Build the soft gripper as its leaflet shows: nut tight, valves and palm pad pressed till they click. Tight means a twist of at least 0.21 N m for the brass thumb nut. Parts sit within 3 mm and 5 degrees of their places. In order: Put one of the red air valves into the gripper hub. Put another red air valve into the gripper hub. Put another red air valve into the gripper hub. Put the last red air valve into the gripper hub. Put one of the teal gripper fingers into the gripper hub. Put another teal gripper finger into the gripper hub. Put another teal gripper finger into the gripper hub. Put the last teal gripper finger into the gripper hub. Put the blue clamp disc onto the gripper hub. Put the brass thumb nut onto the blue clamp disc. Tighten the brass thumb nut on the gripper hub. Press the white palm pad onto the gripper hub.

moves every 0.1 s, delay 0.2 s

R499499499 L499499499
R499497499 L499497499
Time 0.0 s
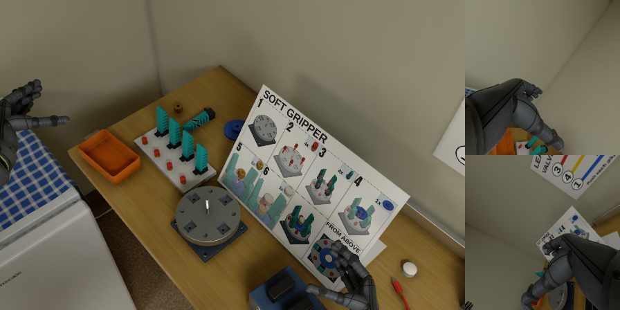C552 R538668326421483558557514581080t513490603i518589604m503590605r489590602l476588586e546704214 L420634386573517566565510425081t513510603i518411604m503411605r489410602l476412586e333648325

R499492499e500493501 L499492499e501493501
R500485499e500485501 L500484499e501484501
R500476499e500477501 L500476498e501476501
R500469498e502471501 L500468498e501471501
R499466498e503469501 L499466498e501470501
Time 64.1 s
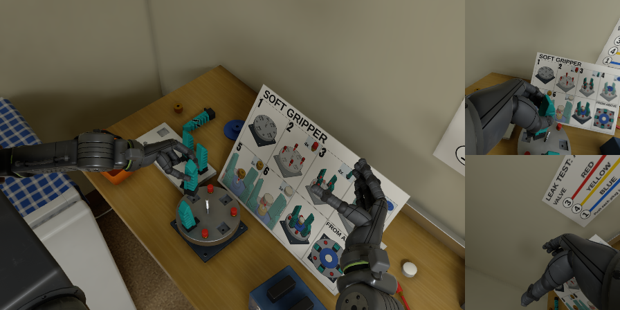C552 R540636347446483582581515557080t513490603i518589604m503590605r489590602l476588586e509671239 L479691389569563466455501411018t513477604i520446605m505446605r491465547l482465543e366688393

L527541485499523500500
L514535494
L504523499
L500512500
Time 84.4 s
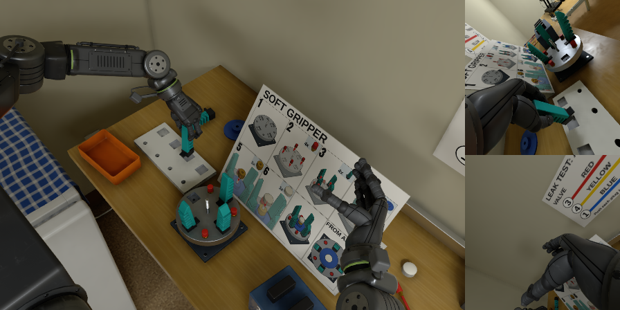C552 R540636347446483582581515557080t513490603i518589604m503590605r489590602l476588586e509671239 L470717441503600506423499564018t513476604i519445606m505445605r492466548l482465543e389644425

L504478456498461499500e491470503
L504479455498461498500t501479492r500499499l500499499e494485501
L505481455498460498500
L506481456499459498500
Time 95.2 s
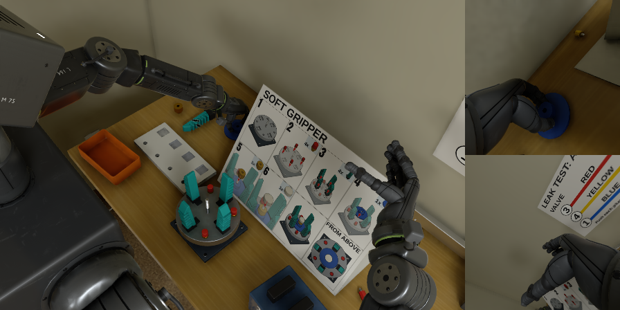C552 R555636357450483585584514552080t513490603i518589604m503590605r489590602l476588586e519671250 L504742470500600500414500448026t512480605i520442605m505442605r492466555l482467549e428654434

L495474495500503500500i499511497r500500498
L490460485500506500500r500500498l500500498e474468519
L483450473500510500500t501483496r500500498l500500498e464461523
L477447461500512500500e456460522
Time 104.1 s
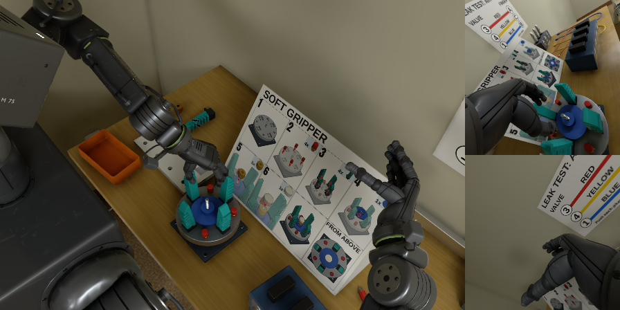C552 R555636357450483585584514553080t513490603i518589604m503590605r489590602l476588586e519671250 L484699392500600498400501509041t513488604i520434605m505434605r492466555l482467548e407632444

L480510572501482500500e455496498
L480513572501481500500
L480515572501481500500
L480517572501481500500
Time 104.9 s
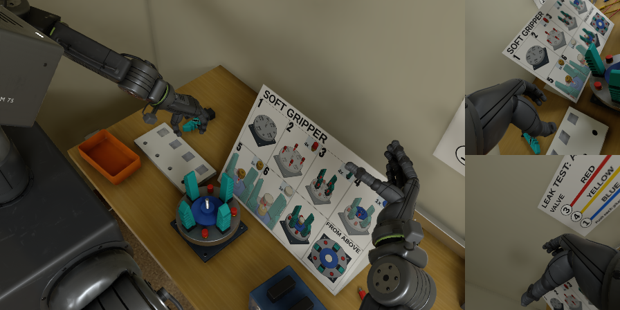C552 R555636357450483585584514552080t513490603i518589604m503590605r489590602l476588586e519671250 L473704434501600499404501472041t513488604i520434605m505434605r492467555l482467550e382631443

L481522570501481500500
L481523570501481500500
L482525569501481500500
L482527568501482500500
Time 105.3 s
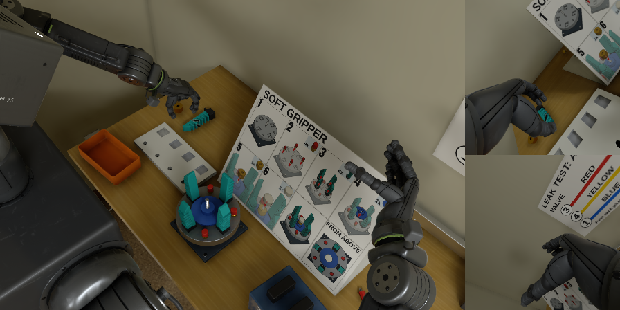C552 R555635357450483585584514552080t513490603i518589604m503590605r489590602l476588586e519671250 L467711457501600499412500453041t513488604i520434605m505434605r492467555l482467550e379632442

L483530563502482500500
L485533556502484501500
L490532539502487500500
L495529522
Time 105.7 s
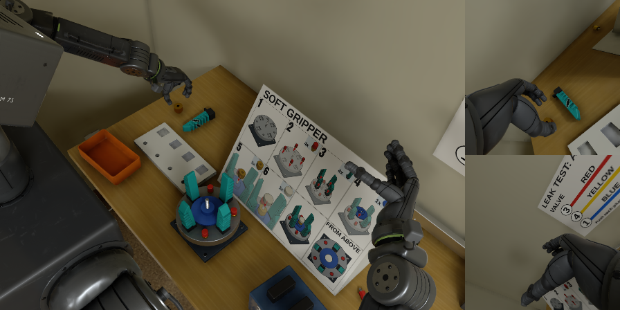C552 R555635357450483585584514552080t513490603i518589604m503590605r489590602l476588586e519671250 L461720479501600499423500436041t513488604i520434605m505434605r492467555l482467550e383635443

L498520508501496500500
hold
hold
hold
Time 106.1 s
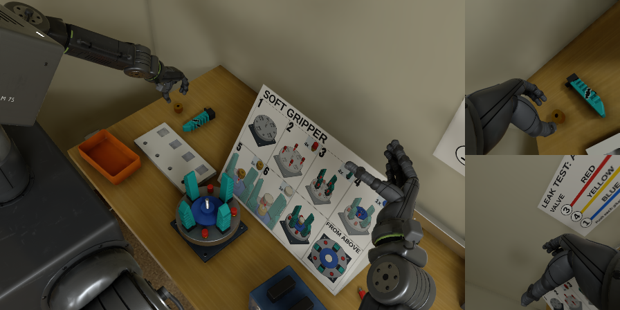C552 R555636357450483585584515552080t513490603i518589604m503590605r489590602l476588586e519671250 L458729489500600500430500428041t513488604i520434605m505434605r492467555l482467550e389640443

hold
hold
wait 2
L500499498
hold
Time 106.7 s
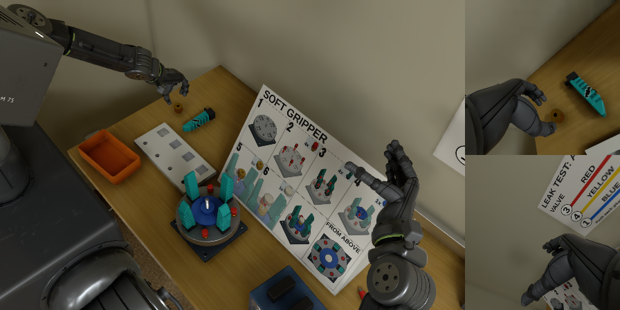C552 R555635357450483585584514552080t513490603i518589604m503590605r489590602l476588586e519671250 L458730489500600500431500428041t513488604i520434605m505434605r492467555l482467550e390641443

L500499498
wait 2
L500511500
L500522501
L500530501
L500529501
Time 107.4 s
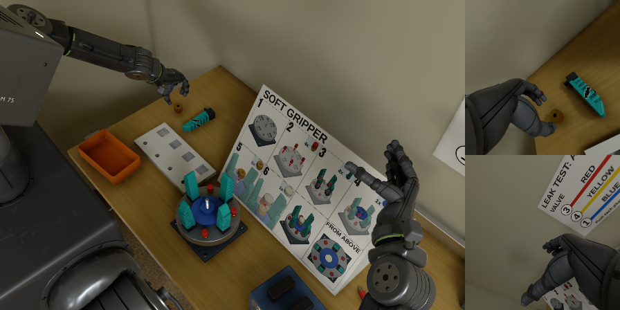C552 R555635357450483585584514552080t513490603i518589604m503590605r489590602l476588586e519671250 L458731489500600500431500428041t513488604i520434605m505434605r492467555l482467550e390641443

L500521500
hold
hold
hold
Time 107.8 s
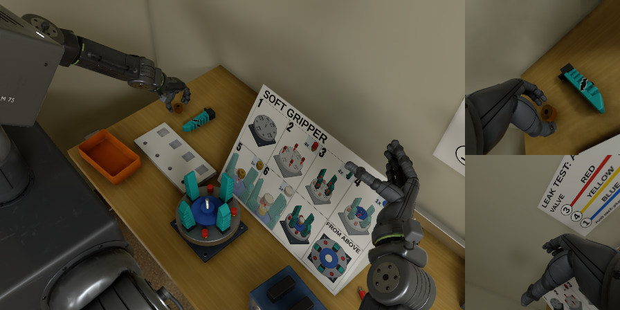C552 R555636357450483585584515552080t513490603i518589604m503590605r489590602l476588586e519671250 L459740489500600500431500428041t513488604i520434605m505434605r492467555l482467550e394647442

hold
hold
L499500499t500497500i500502500m501503500
L498501500t500491500i500508500m501508500
Lt500488500i500512500m500512500
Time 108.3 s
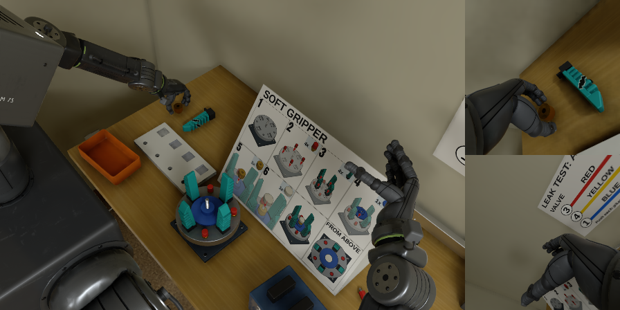C552 R555635357450483585584514552080t513490603i518589604m503590605r489590602l476588586e519671250 L459741489500600500431500428041t513488604i520434605m505434605r492467555l482467550e395648442

Lt500491500i500508500m500508500
Lt500495499i500502499m500503499l500500499
Lt501489497i499504499m500504498r500500498l500500498
Lt502482494i499508498m499507497l501500498
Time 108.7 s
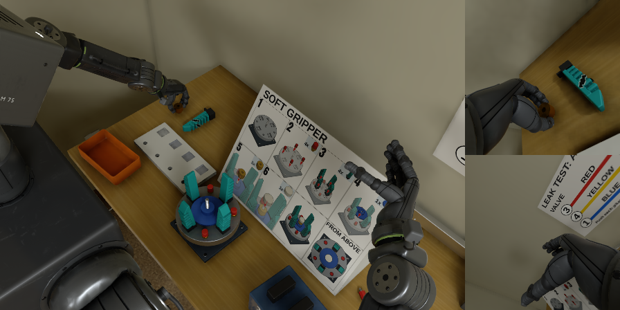C552 R555635357450483585584514552080t513490603i518589604m503590605r489590602l476588586e519671250 L458741490500600500431500428023t513479605i520443605m505444606r492467555l482467550e395648442

L500498498t502482494r500500497l501500498
L500490497500501500500t501485495i499510497m500509497l501499498e501490503
L501480494500502500500t500489498i499509498m500507498r500500498e495484504
L504469483500505500500r500500498l500500498
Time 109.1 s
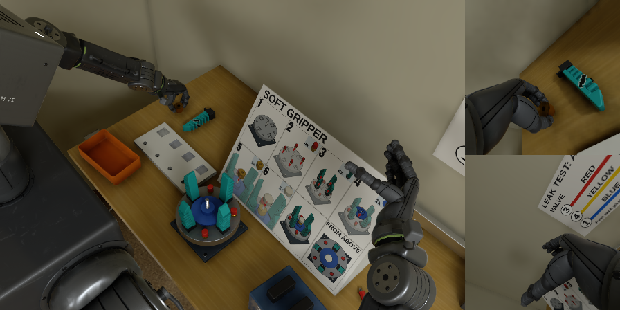C552 R555635357450483585584514552080t513490603i518589604m503590605r489590602l476588586e519671250 L458741490500600500431500428020t513476604i520443605m505444605r492467553l482467548e395648442

L508462469500507500500t500488497i499508498r500500498l500500498
L512460455500510500500t501484495i499508498r500500498
L515460447500511500500t501482494i499509497m500507497r500500498l500500498
L517461442499512500500t502480493i499510497m500508496r500499498
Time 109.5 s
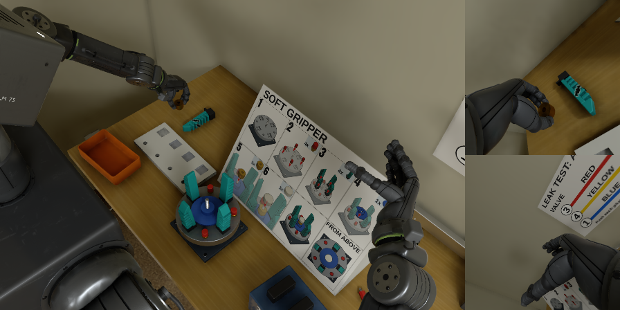C552 R555635357450483585584514553080t513490603i518589604m503590605r489590602l476588586e519671250 L460732484500600500427500431020t513478604i520444605m505445605r492467551l482466545e391642443

L517462440499512500500l500499498
L518464438499513500500t502481494r500499499
L518465438499513500500r500499499e497487501
L518467438499512500500
